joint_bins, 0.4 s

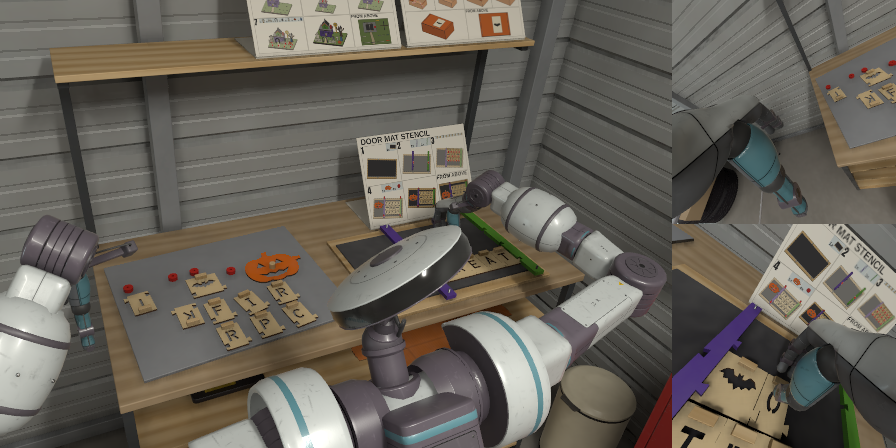R joints 127 83 -84 99 78 -62 21, 738 -578 58, -1 -1 -100, 100 -3 -1, 21, tips 22 37 153, 30 79 154, 6 78 154. L joints 29 85 60 130 90 -110 46, 455 476 303, 0 1 -100, -97 -26 0, 119, tips 21 14 152, 30 -130 154, 6 -130 154. Torso joints 283. Base. Camera -449 439 1021, 75 -40 -53, -44 -90 6

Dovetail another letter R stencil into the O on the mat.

148 118 115 148 120 116 157 47 128 128 128 128 128 128 128 129 128 128 129 128 128 128 128 128 255 128 128 128 128 128 128 128 128 128 127 128 128 128
